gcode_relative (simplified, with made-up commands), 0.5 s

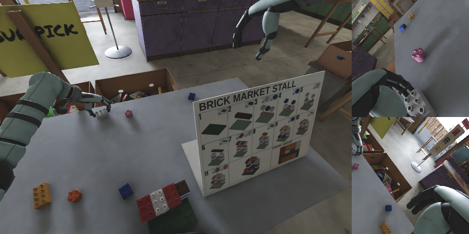R 520 -197 1122, 0 0 -100, 91 42 0, 52, tips 13 7 104, 18 71 105, 3 71 105. L 640 281 800, 0 0 -100, -50 87 0, 45, tips 13 -9 105, 18 -67 106, 3 -67 105. Base. Camera 202 -6 1270, 64 -6 -77, -7 -100 2

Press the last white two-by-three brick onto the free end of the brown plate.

T1 G91 G1 X0.0 Y0.0 Z0.0 A0.0 B0.0 C0.0 S51.9
T2 G91 G1 X-0.8 Y-1.6 Z18.1 A0.0 B-0.4 C0.5 S27.1
T2 M100 (thumb) 2.1 -29.9 -6.0
T2 M100 (index) -0.9 14.3 -3.0
T2 M100 (middle) 0.0 11.9 -2.0
